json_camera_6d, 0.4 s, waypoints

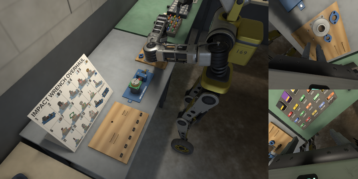R 376 -594 1383, 0 62 79, 81 -46 36, 110. L 168 -285 1242, 0 62 78, -36 -73 58, 20. Base. Camera 911, 0 -62 -79
{"right": {"position": [0.376, -0.594, 1.383], "rotation": [-0.585, -0.639, 0.499, 0.811, -0.459, 0.363], "gripper": 0.110}, "left": {"position": [0.168, -0.285, 1.242], "rotation": [-0.935, 0.279, -0.220, -0.356, -0.734, 0.579], "gripper": 0.020}, "base": [0.000, 0.000, 0.000]}

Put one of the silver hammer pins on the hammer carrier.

{"right": {"position": [0.376, -0.594, 1.382], "rotation": [-0.585, -0.639, 0.500, 0.811, -0.459, 0.363], "gripper": 0.110}, "left": {"position": [0.169, -0.261, 1.276], "rotation": [-0.934, 0.282, -0.217, -0.356, -0.737, 0.575], "gripper": 0.020}, "base": [0.000, 0.000, 0.000]}
